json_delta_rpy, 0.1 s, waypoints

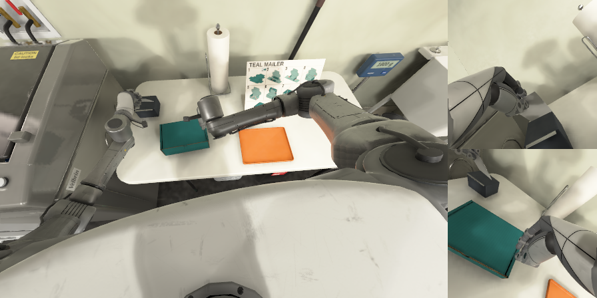R 555 -9 896, -10 11 -99, 99 -1 -10, 5, tips 17 40 135, 25 62 135, 7 61 135, -11 62 132. L 754 281 937, 71 -8 -70, -69 8 -72, 0, tips 18 -46 133, 24 -58 135, 6 -59 134, -11 -54 130. Base. Head -13 64. Camera 117 -11 1506, 43 -10 -90, -22 -97 0

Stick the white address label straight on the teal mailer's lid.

{"right": {"position": {"x": -0.3, "y": -1.0, "z": -0.1}, "thumb": {"thumb_x": 0.0, "thumb_y": 0.1, "thumb_z": 0.0}, "index": {"index_x": 0.0, "index_y": 0.2, "index_z": 0.1}, "middle": {"middle_x": -0.2, "middle_y": 0.7, "middle_z": 0.3}, "ring": {"ring_x": -0.1, "ring_y": 0.7, "ring_z": -0.6}}, "left": {"position": {"x": -55.8, "y": -59.6, "z": 2.3}, "rotation": {"roll": -0.1, "pitch": 0.7, "yaw": -1.4}, "thumb": {"thumb_x": -0.5, "thumb_y": -11.0, "thumb_z": -4.1}, "index": {"index_x": -1.2, "index_y": 7.9, "index_z": -3.0}, "middle": {"middle_x": 0.1, "middle_y": 3.5, "middle_z": -1.8}, "ring": {"ring_x": 0.0, "ring_y": 0.6, "ring_z": -0.6}}, "base": {"forward": 0.6, "left": -0.4, "turn_left": 0.0}, "head": {"pan": 0.2, "tilt": -0.1}}
